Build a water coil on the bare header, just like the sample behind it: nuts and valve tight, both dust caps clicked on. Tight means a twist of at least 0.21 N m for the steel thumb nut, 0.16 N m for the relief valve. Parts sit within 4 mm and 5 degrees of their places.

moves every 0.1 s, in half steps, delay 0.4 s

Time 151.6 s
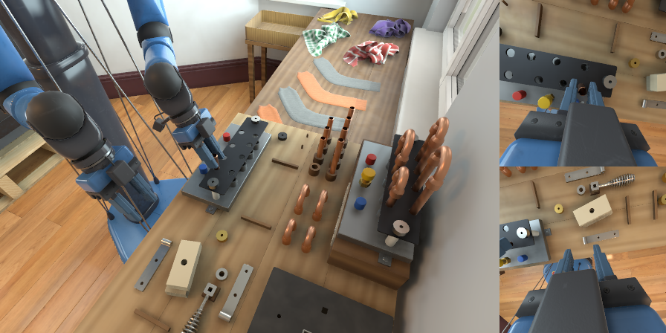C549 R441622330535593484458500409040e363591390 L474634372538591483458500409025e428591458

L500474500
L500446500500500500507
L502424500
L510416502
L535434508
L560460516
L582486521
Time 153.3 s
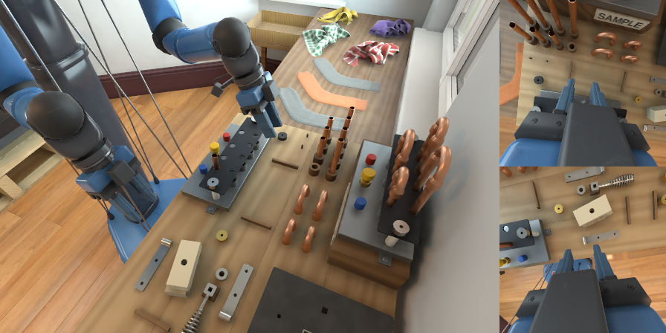C549 R441622330535593484458500409040e363591390 L513617382538591483458500409032e442587451

L572536517
L543540511
L515540504
L502524500
L498506500
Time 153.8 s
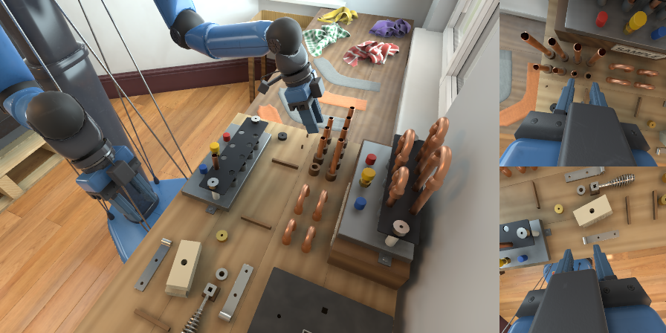C549 R441622330535593484458500409040e363591390 L539621388538591482458500409032e456582448

hold
L498500500
L500504500
L500520500
L500536500
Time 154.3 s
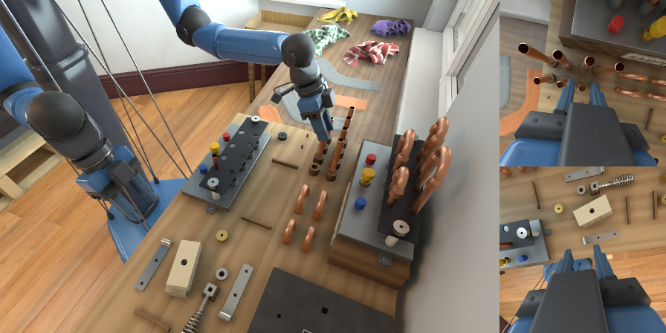C549 R441622330535593484458500409040e363591390 L545629390538591483458500409032e459581448

L498540500
L498534500
L498520500
L500506500
hold
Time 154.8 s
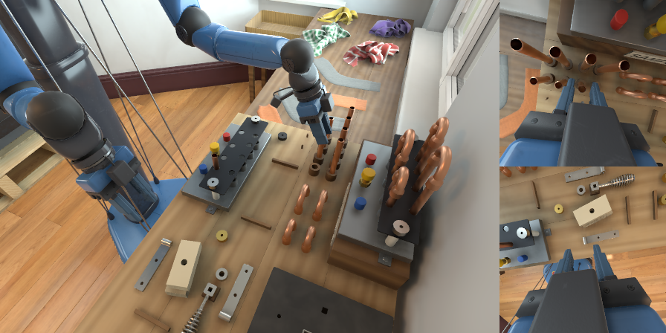C549 R441622330534593484458500409040e363591390 L545634390538591483458500409032e459581448

L500498500500500500468
hold
hold
hold
hold
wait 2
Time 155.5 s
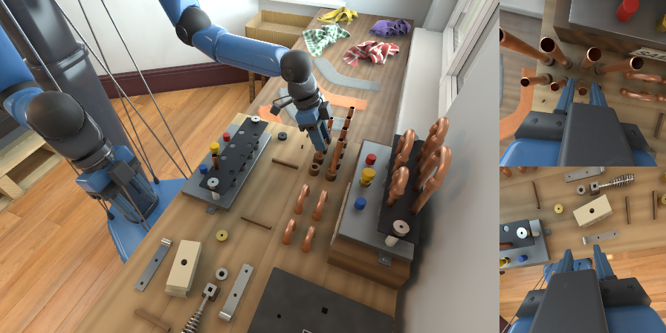C549 R441622330535593484458500409040e363591390 L545638390538591483458500409032e459581448

hold
L500484500
L500466500
L500454500
L498450500
L492450499
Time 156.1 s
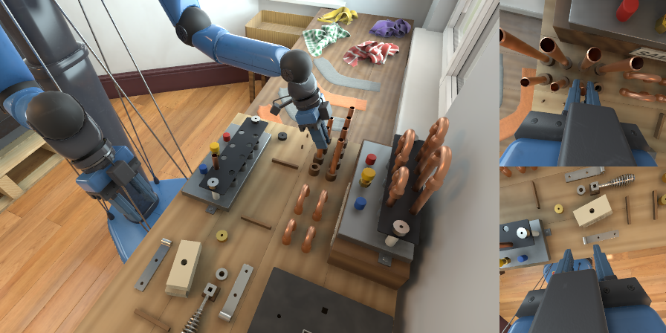C549 R441622330534593484458500409040e363591390 L545638390538591483458500409013e459581448

L482452497
L453460493
L421470490
L401480488
L395484487
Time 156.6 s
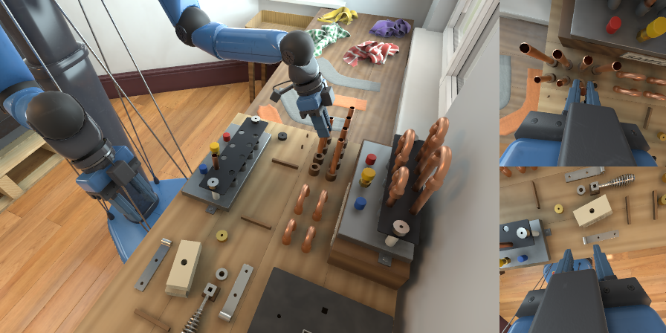C549 R441622330534593484458500409040e363591390 L545627390538591482458500409013e458581448

L395488487
L395492487
L395492487
L395492485
L397494486
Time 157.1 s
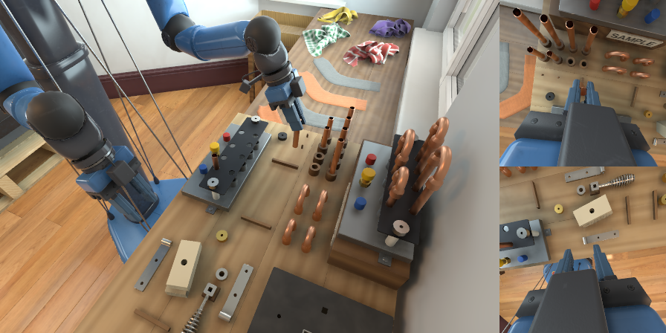C549 R441622330534593484458500409040e363591390 L524618387539590482458500409013e446587452

L399496488
L412500490
L431506491
L455516493
L474522496
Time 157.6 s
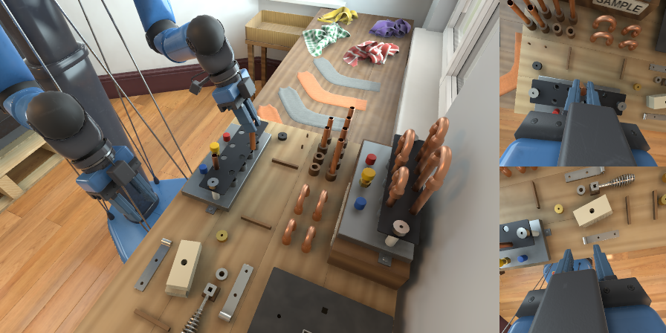C549 R441622330534593484458500409040e363591390 L495616383539591483458500409013e433591457

L490518498
L498508500
L500504502
hold
hold
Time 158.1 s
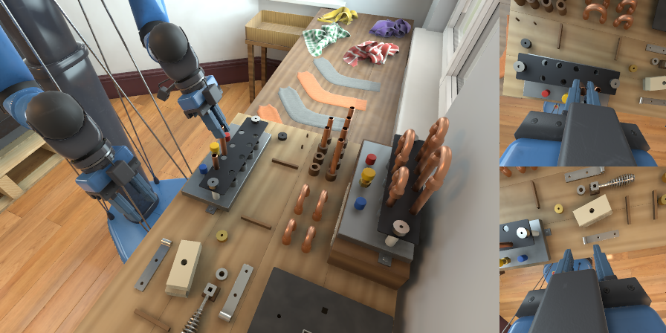C549 R441622330535593484458500409040e363591390 L478619381539591483459500409013e428592461

hold
hold
L500502500
L500506500
L498514502
L498524502
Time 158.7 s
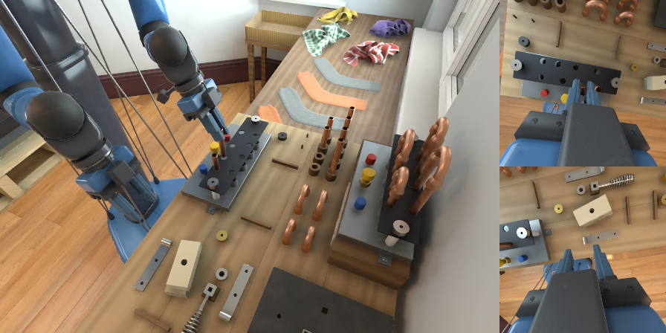C549 R441622330535593484458500409040e363591390 L478620381538591483458500409013e428592462

L500536500
L500544500
L500546500
L500540500
L500522502
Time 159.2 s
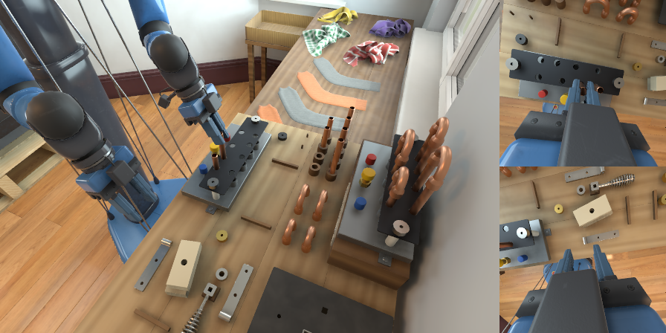C549 R441622330535593484458500409040e363591390 L478624381539591483459500409013e427592463

L500506500
hold
hold
L500504500500502500514
L500504500500502500511
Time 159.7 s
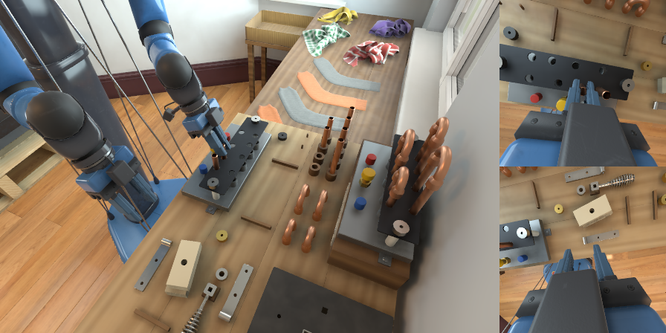C549 R441622330535593484458500409040e363591390 L478633381539591482458500409014e426592465

hold
hold
L500502500
hold
hold
hold
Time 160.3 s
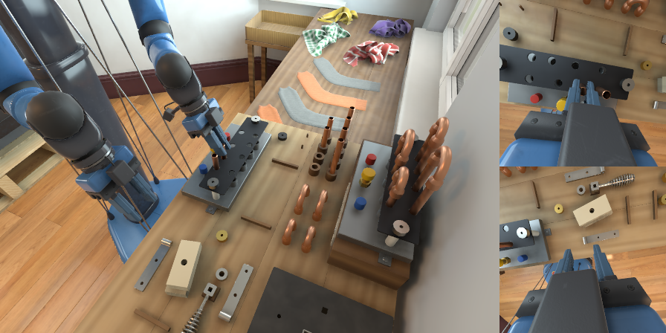C549 R441622330535593484458500409040e363591390 L478634381539590482458500409017e426593465

hold
L500474500
L502446500500500500507
L504422501
L510416502
L533434509
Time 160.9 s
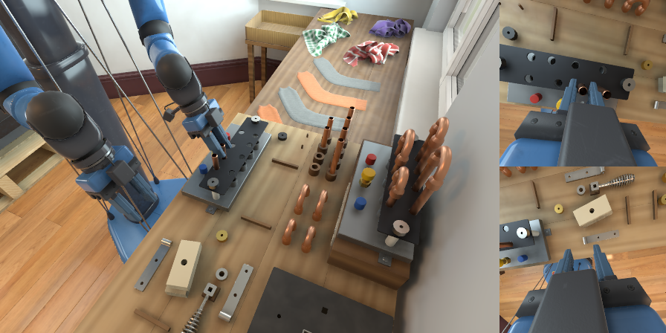C549 R441622330535593484458500409040e363591390 L478633381539591482458500409024e426593465

L562460516
L584488521
L593504525
L599512528
L599510526
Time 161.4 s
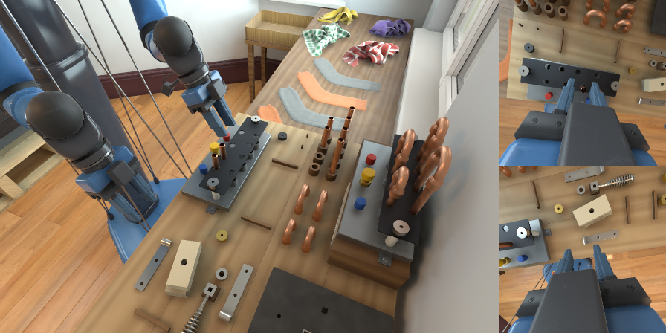C549 R441622330535593484458500409040e363591390 L483615383539590482458500409031e429592461

L597510525
L597510525
L597510525
L597512525
L599512526
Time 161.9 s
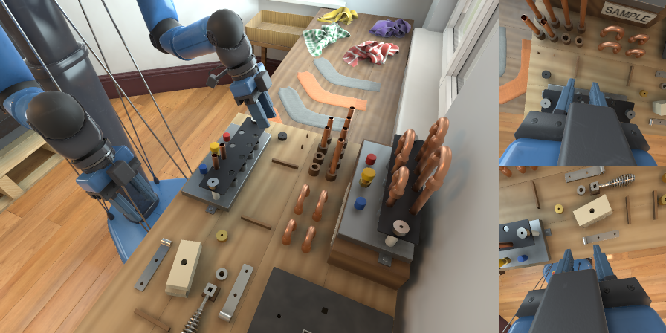C549 R441622330535593484458500409040e363591390 L510616389538591482458500409031e437590457

L597512525
L586522522
L572534519
L543542513
L515542504
